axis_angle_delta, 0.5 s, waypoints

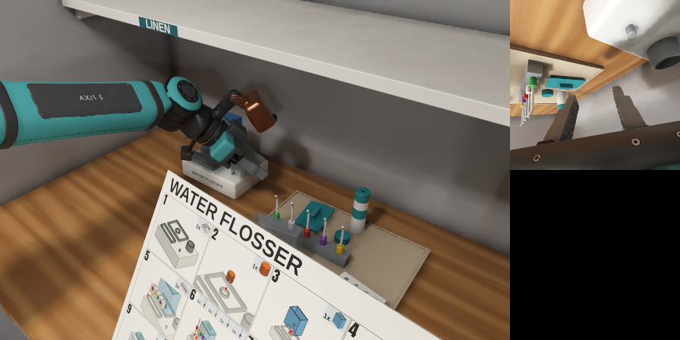R 688 -112 958, 51 -53 -68, 71 70 -1, 48. Camera 92 -566 1456, 65 51 -56, 62 -79 0

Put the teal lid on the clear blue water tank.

position: 2.1 -12.9 -3.9; rotation: -0.17 -0.08 -0.98 38.4
